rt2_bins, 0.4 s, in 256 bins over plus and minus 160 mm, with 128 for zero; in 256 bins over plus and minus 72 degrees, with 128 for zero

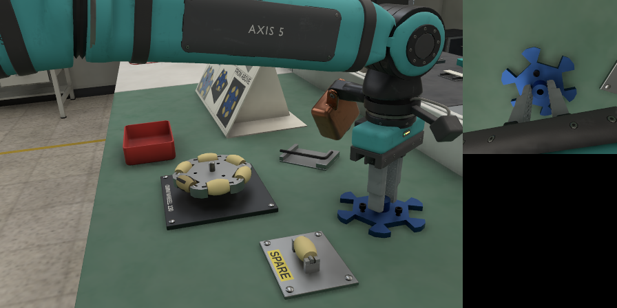R 890 -159 877, 0 0 -100, -98 -18 0, 26. Camera 441 -515 1194, 45 80 -40, 85 -52 -6

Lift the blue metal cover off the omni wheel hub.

0 128 128 127 128 128 128 161
